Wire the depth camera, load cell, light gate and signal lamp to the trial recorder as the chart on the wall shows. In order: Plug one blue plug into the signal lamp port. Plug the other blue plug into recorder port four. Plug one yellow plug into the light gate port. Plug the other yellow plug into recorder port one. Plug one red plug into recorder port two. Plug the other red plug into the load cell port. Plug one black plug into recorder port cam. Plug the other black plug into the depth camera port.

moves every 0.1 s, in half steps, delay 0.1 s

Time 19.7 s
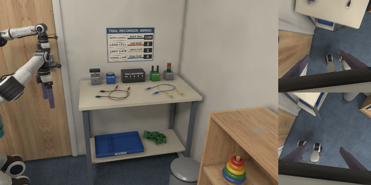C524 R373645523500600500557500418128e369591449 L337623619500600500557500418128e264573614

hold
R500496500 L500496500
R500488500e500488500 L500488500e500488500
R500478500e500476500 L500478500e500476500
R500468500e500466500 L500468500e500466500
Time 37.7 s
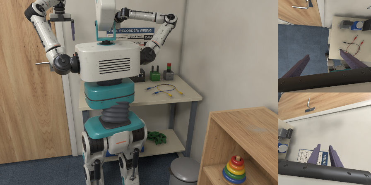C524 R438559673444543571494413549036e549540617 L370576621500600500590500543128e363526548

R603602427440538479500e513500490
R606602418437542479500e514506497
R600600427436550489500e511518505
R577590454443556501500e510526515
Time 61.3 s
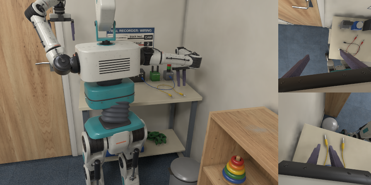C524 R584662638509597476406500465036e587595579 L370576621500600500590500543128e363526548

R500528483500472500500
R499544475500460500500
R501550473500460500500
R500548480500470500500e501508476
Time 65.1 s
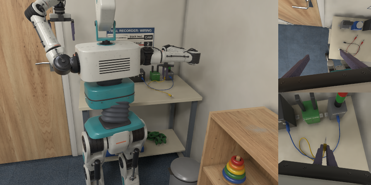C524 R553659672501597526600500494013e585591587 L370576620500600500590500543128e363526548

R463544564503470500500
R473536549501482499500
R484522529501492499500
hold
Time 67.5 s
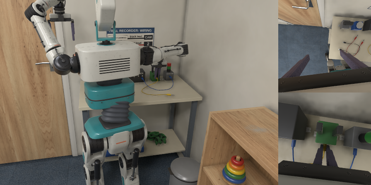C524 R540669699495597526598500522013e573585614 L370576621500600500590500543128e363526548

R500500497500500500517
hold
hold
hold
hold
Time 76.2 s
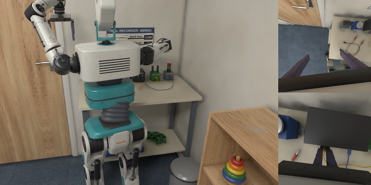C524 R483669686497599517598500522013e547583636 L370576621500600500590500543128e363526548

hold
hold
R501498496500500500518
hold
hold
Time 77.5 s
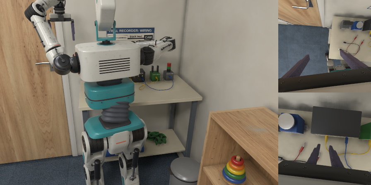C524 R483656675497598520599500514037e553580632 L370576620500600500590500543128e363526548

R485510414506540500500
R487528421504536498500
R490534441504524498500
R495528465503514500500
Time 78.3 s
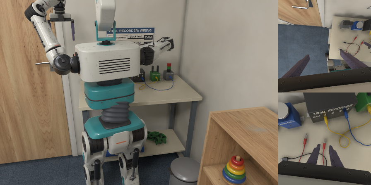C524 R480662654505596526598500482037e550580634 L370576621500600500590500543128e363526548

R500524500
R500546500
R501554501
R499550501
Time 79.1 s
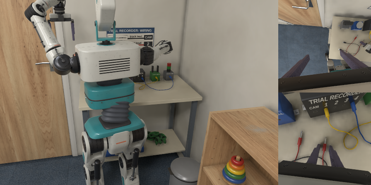C524 R480677654505597526598500482037e548587636 L370576621500600500590500543128e363526548

R500500500
hold
R500500500500500500464
hold
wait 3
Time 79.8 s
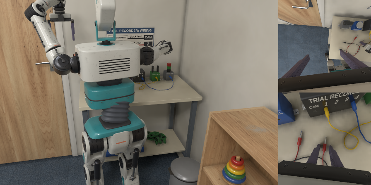C524 R480677654505597526598500482028e548587636 L370576621500600500590500543128e363526548

hold
R500494500
R501472501e506482497 Le499500501
R503444506500496500500e517472491
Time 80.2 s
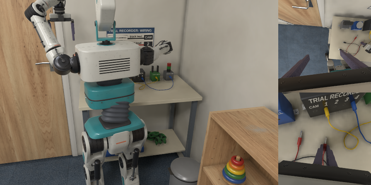C524 R480677654505597526598500482013e548587636 L370576621500600500590500543128e363526548

R513426515500488500500e526470481
R528426529499478499500
R548456543499466499500
R562492554500456500500
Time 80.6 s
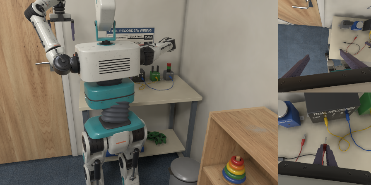C524 R483662657502597526600500492013e555581631 L370576620500600500590500543128e363526548

R557522562500462500500
R541538567501472499500
R522536555501484499500
R509528537503494500500
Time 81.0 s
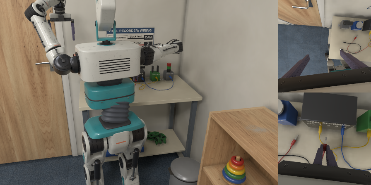C524 R495665671495597525598500519013e565583623 L370575620500600500590500543128e363526548

R502514518503498500500
R502504504
hold
R500500500
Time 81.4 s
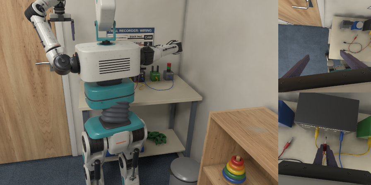C524 R496669676494597525598500522013e564584624 L370576621500600500590500543128e363526548

R499500504
R492500514
R485500524
R486500526
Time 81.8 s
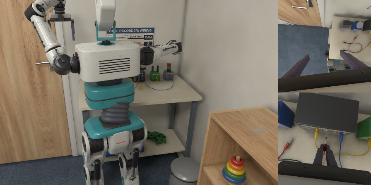C524 R495669677494597526598500522013e563584625 L370576620500600500590500543128e363526548

R491500521e486494512
R495500523e487492510
R495498526
R492500537
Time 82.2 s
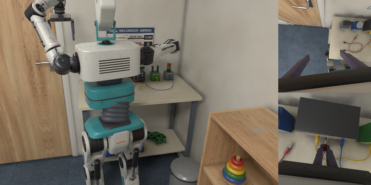C524 R493669681495597525598500522013e559583628 L370575620500600500590500543128e363526548

R491500550
R489502561
R491500544
R494498530
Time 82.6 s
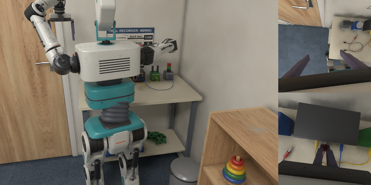C524 R492669687495597524598500522013e555583631 L370576620500600500590500543128e363526548

hold
R499498507
R501498496
R501498493
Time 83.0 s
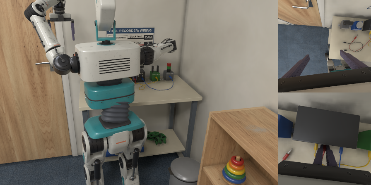C524 R492669688495597524598500522013e555583631 L370575620500600500590500543128e363526548

hold
hold
R500498494500500500517
hold
hold
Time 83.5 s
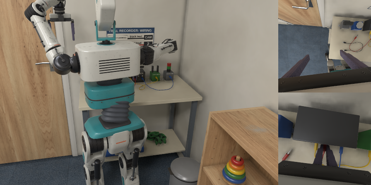C524 R492669688494596526598500522013e556583631 L370576621500600500590500543128e363526548

hold
hold
hold
R501484496
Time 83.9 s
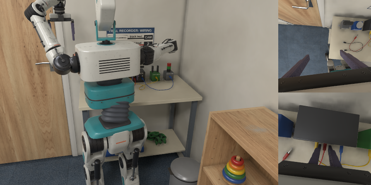C524 R492669687494596526598500522030e556583630 L370575620500600500590500543128e363526548

R501456487
R488438469500504500506
R469438448500510500500e499476499
R446452440499518499500e478474515
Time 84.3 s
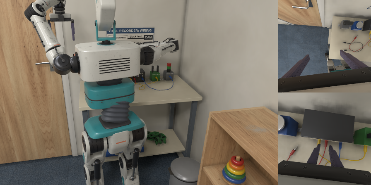C524 R490659683495596526598500519036e558581629 L370576620500600500590500543128e363526548

R427472444499528499500e448476534
R414490451499534499500
R407500458499538501500
R409514462499536501500
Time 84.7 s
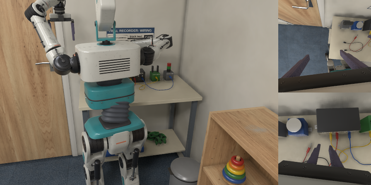C524 R473653671501596526600499498036e548576635 L370576621500600500590500543128e363526548

R416530461499532501500
R431538465500526500500e416506525
R451536476500516500500
R473524485500508503500
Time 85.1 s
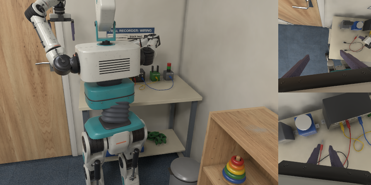C524 R457660663507596525597499475036e527577643 L370576621500600500590500543128e363527548

R491510495500502503500
hold
hold
R500500500
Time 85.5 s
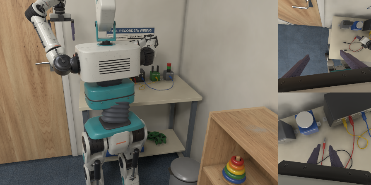C524 R455662662507597525596500473036e523578644 L370576621500600500590500543128e363527548

R500512500
R500534500
R501550501
R499554501
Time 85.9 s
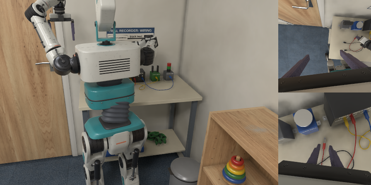C524 R455667662507597525596500474036e522580644 L370576620500600500590500543128e363527548

R500546500
R500536500
R500524500
R500512500
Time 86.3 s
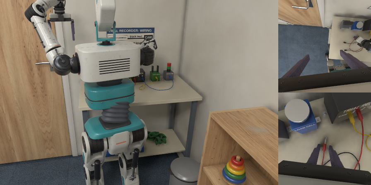C524 R455676662507597525596500474036e521585645 L370576621500600500590500543128e363527548

hold
hold
R500498500
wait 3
R500498500
hold
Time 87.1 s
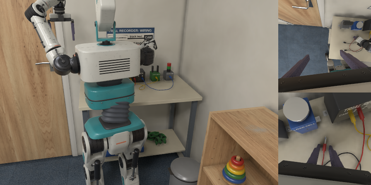C524 R455677662507597525596500474036e521586645 L370576621500600500590500543128e363527548

hold
hold
R500500500500500500464
hold
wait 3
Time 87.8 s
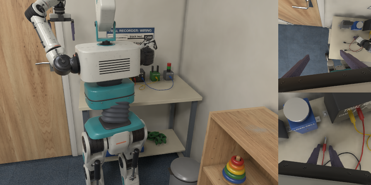C524 R455677662507597525596500474032e521586645 L370576621500600500590500543128e363527548

hold
hold
hold
R500484500500498500500
R499454501e507470498
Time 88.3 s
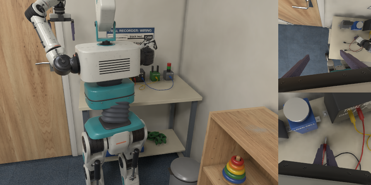C524 R455677662507597525596500474013e521586645 L370576621500600500590500543128e363527548

R493434499500486500500
R486428495499466499500
R479454493499450499500
R469498498500442500500
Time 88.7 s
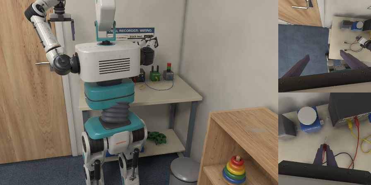C524 R453664661503597526599500487013e523579644 L370576621500600500590500543128e363526548

R470528508500450500500
R478534520500472500500e489512503
R488524521501490501500
R495510511
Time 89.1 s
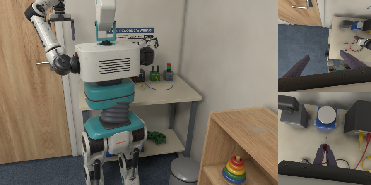C524 R447667663495597525598500521013e523581644 L370576621500600500590500543128e363526548

R499502501
R500500500500500500500
hold
hold
hold
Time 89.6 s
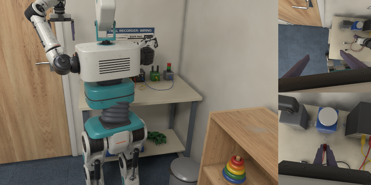C524 R447668665494597526598500522013e522581644 L370576621500600500590500543128e363526548

hold
R499500499
hold
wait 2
R492500514
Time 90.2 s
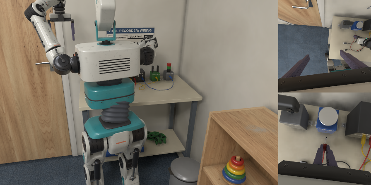C524 R446668665494597526598500522013e522581644 L370576621500600500590500543128e363526548

R485502527
R488502527
R493500521
R495498523
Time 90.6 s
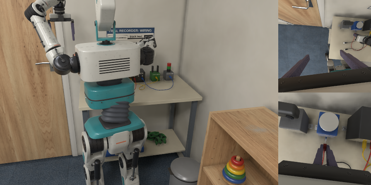C524 R444669670494597525598500522013e519582645 L370576621500600500590500543128e363526548

R494498527
R492500534
R494500533
R494502533
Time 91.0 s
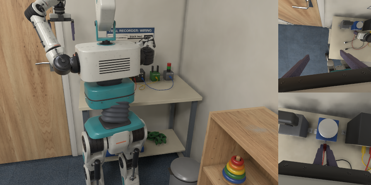C524 R443668674495597525598500522013e518583645 L370575620500600500590500543128e363526548

R494502538
R492502534
R496502518e494494500
R499500507
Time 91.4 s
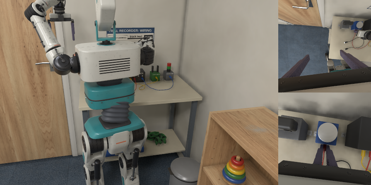C524 R442668677495597523598500522013e516583645 L370575620500600500590500543128e363526548

R501500499
R501500496
R501500496
hold
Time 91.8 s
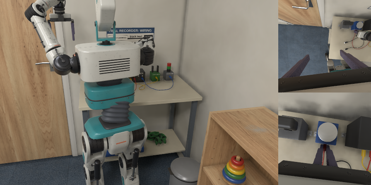C524 R442669677494597526598500522013e517582645 L370576621500600500590500543128e363527548

hold
R501500496500500500517
hold
hold
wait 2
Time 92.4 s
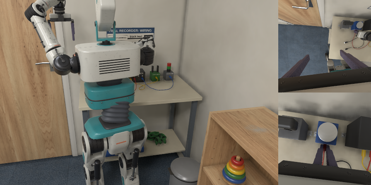C524 R442669677494596526598500522013e517582645 L370576621500600500590500543128e363527548

hold
hold
hold
R501494499
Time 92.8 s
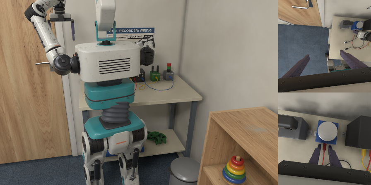C524 R443669677494596526598500522030e517582645 L370576621500600500590500543128e363527548

R500470492500498500500
R500446480500492500506
R496442460500470500500
R490452444499448499500
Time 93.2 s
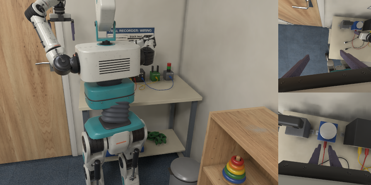C524 R442661673492596526596500528030e519579645 L370576621500600500590500543128e363527548

R487470444499436499500e525480494
R485486455500432500500
R485496464500430500500
R487500468499430499500
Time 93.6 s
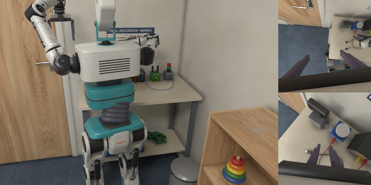C524 R439655662482596519572500570036e525576643 L370576620500600500590500543128e363526548

R487500471499430499500
R488502469500430500500e503506500
R488502469500430500500e506504500
R489500468500430500500e496508502
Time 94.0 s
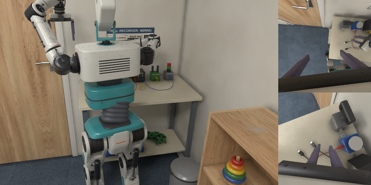C524 R437655655475597507526500597036e527578643 L370575621500600500590500543128e363526548

R489504468500430500500e492514503
R489512465500430500500e482514505
R489520462500430500500e482514505
R491526461500434500500e479518505
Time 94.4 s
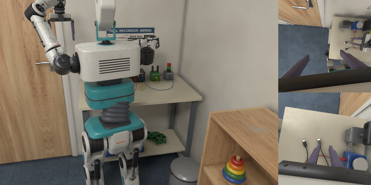C524 R434657646476597492466500594036e524581644 L370576621500600500590500543128e363526548

R492526468500448500500e476520505
R495522476500466500500e480514503
R498514487500482500500
hold
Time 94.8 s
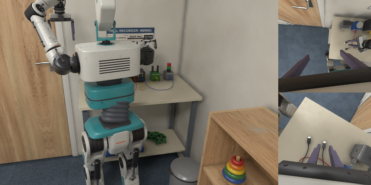C524 R433662641479597485442500581036e521584645 L370576621500600500590500543128e363526548

hold
hold
R500522500500504500500
R500546500500506500500
R501554499500506500500
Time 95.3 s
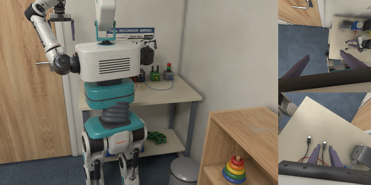C524 R433664641479597485442500581036e520585645 L370576620500600500590500543128e363526548

R500550500500506500500
R500542500
R500532500
R500518500
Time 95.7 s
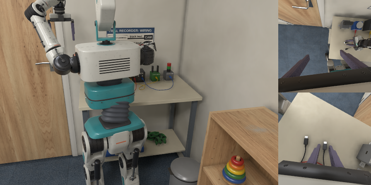C524 R433675641479597485445501583036e520590645 L370576621500600500590500543128e363526548

hold
hold
R500498500500500500464
hold
hold
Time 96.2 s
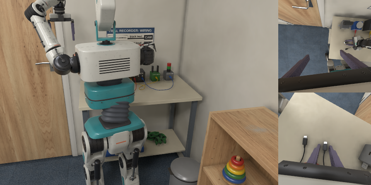C524 R433677641479597486445500583036e519592645 L370576621500600500590500543128e363526548

hold
hold
hold
R501496501
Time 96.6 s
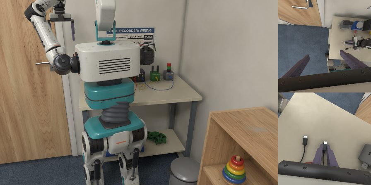C524 R433677641479597486445500583016e519591645 L370576621500600500590500543128e363526548

R503468503500504500500e511478500
R507436507500514500500e520462500
R519422518500538500500e538458495
R535426528499560501500e555460489
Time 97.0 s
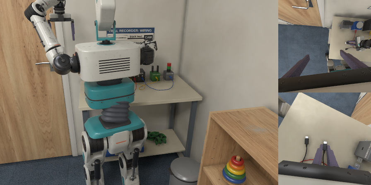C524 R434668642477597488452500588016e521587644 L370576620500600500590500543128e363526548

R543444536499570504500
R547470534499572507500
R549488536499574507500
R552498536500574508500
